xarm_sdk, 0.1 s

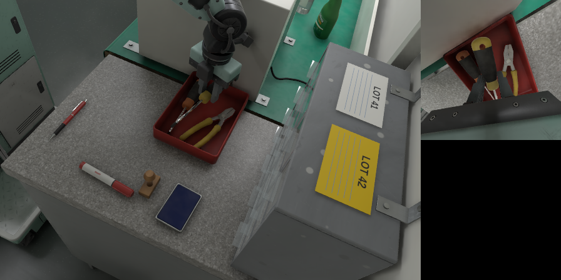R 801 130 74, 0 0 -100, 96 -28 0, 28. Camera 944 -416 676, -11 57 -82, 91 39 14
arm.set_servo_cartesian([800.7, 130.1, 74.4, -179.9, 0.1, 73.9])
arm.set_gripper_position(218)

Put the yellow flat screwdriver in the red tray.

arm.set_servo_cartesian([800.2, 129.9, 43.3, -179.9, 0.1, 73.9])
arm.set_gripper_position(0)
